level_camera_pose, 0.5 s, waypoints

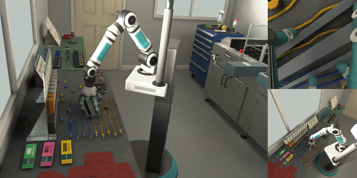R -227 851 1498, 0 100 0, -94 0 -34, 99, tips 0 -57 147, 99 -32 140, 33 47 147, -34 47 147, -101 -33 139. Base. Camera 883, 4 42 90, 100 -8 0
R443713624500600500406500466099t500500500i500500500m500500500r500500500l500500500 B500500500

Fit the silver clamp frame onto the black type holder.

R443699633500600500406500466084t500507499i492502504m497494499r503494500l501500501
